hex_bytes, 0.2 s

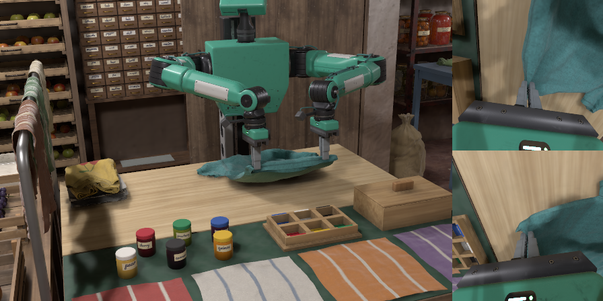R 73 577 1556, 2 100 -7, -29 8 95, 4. L 298 578 1625, 3 100 -7, -29 8 95, 4. Base. Camera 1462, -1 32 95, 100 4 0

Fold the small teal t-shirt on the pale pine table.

801739929800800800F3F80474B931800800800F27800800800
